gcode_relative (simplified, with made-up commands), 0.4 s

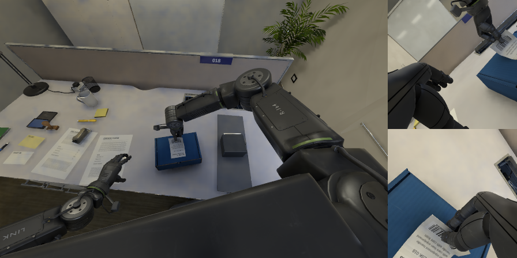R 469 -1 861, -41 4 -91, 91 -8 -41, 0, tips 13 32 104, 18 40 105, 3 41 104, -11 38 102, -23 67 92. L 348 224 911, 39 -16 -91, -84 33 -42, 81, tips 13 9 103, 18 -86 105, 3 -88 105, -10 -89 102, -23 -86 87. Base. Camera 122 -15 1457, 54 -13 -83, -23 -97 0

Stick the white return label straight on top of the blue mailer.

T1 G91 G1 X-0.6 Y0.5 Z-12.0 A-0.5 B-7.9 C0.0 S0.0
